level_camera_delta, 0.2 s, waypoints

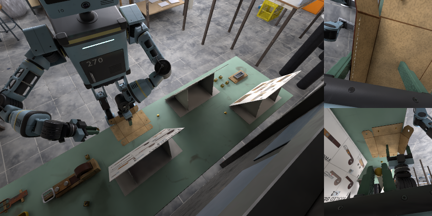R -329 781 365, 55 76 34, -61 9 79, 17. L -216 981 552, -1 100 -1, 60 -1 -80, 89. Base. Camera 1795, 3 83 55, 100 -3 0

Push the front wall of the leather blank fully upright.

R501500499500500500483 L502509498502500502488 B500500500
